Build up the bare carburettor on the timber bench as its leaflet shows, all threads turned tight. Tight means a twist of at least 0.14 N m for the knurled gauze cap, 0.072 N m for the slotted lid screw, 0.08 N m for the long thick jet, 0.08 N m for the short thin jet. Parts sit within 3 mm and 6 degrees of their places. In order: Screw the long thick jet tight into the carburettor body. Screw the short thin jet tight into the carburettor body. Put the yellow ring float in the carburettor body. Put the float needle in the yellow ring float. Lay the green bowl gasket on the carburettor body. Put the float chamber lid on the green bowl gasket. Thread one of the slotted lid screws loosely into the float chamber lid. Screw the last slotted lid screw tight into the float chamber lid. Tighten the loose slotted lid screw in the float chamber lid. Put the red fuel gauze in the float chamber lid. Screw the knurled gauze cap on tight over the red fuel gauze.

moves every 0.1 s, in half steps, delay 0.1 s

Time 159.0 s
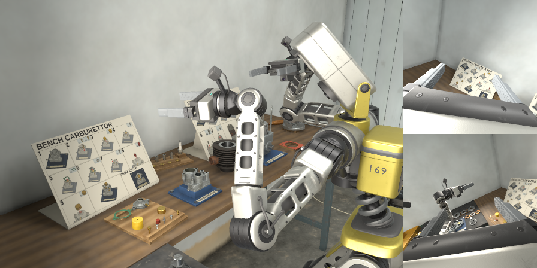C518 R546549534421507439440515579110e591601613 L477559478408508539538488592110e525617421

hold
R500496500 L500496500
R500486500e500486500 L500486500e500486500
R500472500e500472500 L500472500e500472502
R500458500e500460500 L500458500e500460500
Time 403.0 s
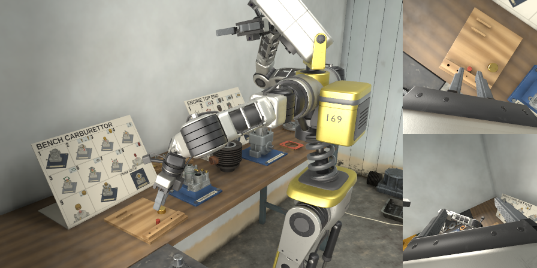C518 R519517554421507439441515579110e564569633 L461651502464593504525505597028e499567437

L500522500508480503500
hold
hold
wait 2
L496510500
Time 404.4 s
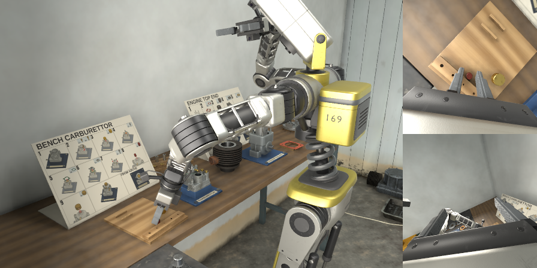C518 R519517554421507439441515579110e564569633 L458662502462592505511500599028e493569442

hold
L500500500500500500484
hold
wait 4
L500488500
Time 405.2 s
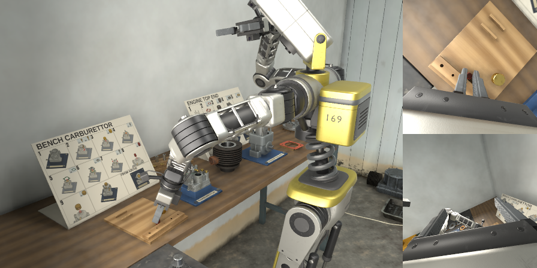C518 R519517554421507439441515579110e564569633 L458662502462592505511500599014e493569442

L500474500
L500454500500506498500
L500434502500512498500
L505412514500520498500
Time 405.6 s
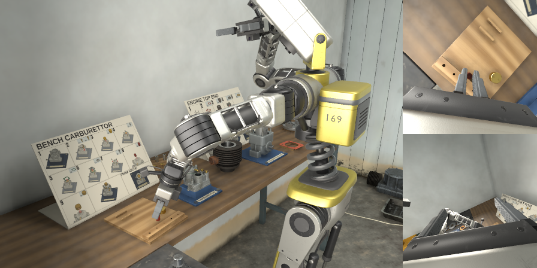C518 R519517554421507439441515579110e564569633 L458656502463593505513500599014e496568440

L513402531500526498500
L523418556498530498500
L533442582498532498500
L538470599500532498500
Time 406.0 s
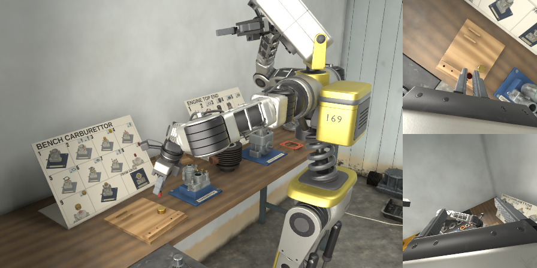C518 R520517554421507439441515579110e564569633 L461637509465593512531500595014e500566436

Re500498500 L543490607500528500500e436486576
L545498609500526500500e433486588
L543498607502528500500e444490595
L543502607502528500500e452494594
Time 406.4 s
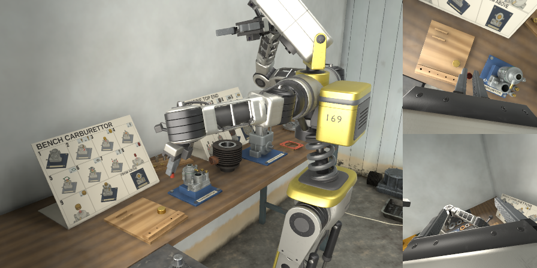C518 R519517554421507439441515579110e564569633 L470632532469593519552500586014e486564452

L543500607502526502500e458496602
L540500601502524502500e468494597
L535500589502522502500
L525510558502516502500
